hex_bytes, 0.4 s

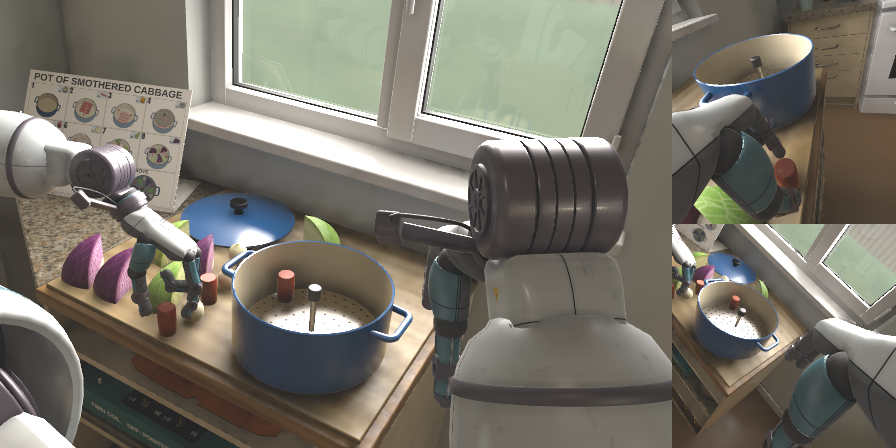R 143 377 462, 0 100 1, 11 -1 99, 119, tips 21 -14 152, 30 130 154, 6 130 154. L -236 610 779, 1 94 -34, -100 0 -2, 28, tips 21 -25 153, 22 -92 154, 8 -54 93. Base. Camera 672, 4 48 88, 100 -9 0

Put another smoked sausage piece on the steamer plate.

800800800800800800000800800800800800800800800800800800800800800800EF48027558008178B8802800800800800800800
